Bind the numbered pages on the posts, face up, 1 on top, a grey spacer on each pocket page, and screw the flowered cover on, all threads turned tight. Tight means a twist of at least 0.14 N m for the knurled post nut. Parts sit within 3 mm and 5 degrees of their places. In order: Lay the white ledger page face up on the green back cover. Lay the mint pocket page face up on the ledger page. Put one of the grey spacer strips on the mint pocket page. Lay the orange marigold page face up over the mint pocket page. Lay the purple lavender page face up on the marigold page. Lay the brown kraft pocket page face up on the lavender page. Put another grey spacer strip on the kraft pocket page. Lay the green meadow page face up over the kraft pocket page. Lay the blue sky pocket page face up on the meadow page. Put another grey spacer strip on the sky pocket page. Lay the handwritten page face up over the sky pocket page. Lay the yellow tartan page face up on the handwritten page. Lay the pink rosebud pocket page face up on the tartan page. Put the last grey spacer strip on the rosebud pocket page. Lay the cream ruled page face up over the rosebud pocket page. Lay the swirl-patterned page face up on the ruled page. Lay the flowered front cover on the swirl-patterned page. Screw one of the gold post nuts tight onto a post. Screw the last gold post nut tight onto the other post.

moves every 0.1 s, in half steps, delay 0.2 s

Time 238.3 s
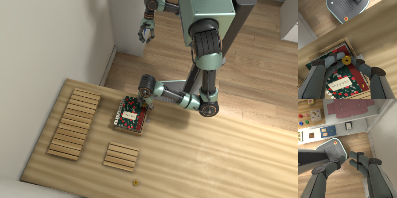C565 R510787487491592461407506535008t500487646i512512646m488512647e592751516 L509787375499600499564500423014t500517645i512486646m488485646e585748360

L498496501498614501500
L499498503498618501500
L499496503500616500500
L499496503499616498500t500488496i500509497m500509497
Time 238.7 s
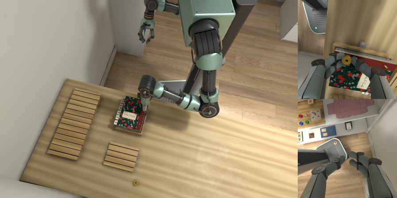C565 R510787487491592461407506535008t500487646i512512646m488512647e592751516 L509787375499600500484500401014t500517645i512486646m488485646e585748359

L499496503497618499500t500490496i500508497m500508497
L499498503500616500500t500489496i500509497m500509497
L499498503500608500500t500491497i500507498m500507498
L501496502500570500500t500497499i500502499m500503499
